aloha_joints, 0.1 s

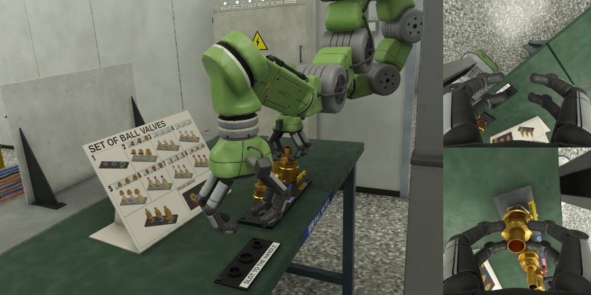R joints -40 -35 50 88 134 128 9, 301 -11 103, 1 0 -100, -97 26 -1, 31, tips 18 -24 130, 18 23 130, -18 22 130, -18 -23 130. L joints 83 -4 62 54 120 148 -96, 133 642 220, 0 0 -100, 67 74 0, 37, tips 19 27 130, 18 -26 131, -18 -26 130, -18 26 131. Torso joints 847. Base. Camera -140 1168 532, 48 -83 -29, -87 -48 -8
[1.453, -0.065, 1.087, 0.942, 2.092, 2.585, -1.669, 0.29, 0.019, 0.027, 0.130, 0.018, -0.026, 0.131, -0.018, -0.026, 0.130, -0.018, 0.026, 0.131, -0.701, -0.618, 0.880, 1.529, 2.340, 2.236, 0.164, 0.25, 0.018, -0.024, 0.130, 0.018, 0.023, 0.130, -0.018, 0.022, 0.130, -0.018, -0.023, 0.130, 0.847, 0.000, 0.000, 0.000]

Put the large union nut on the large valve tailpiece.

[1.452, -0.066, 1.089, 0.942, 2.091, 2.586, -1.669, 0.29, 0.019, 0.026, 0.130, 0.018, -0.027, 0.131, -0.018, -0.026, 0.130, -0.018, 0.026, 0.131, -0.700, -0.567, 0.803, 1.573, 2.306, 2.287, 0.661, 0.13, 0.018, -0.018, 0.127, 0.018, 0.011, 0.125, -0.018, 0.013, 0.126, -0.018, -0.011, 0.125, 0.847, 0.000, 0.000, 0.000]
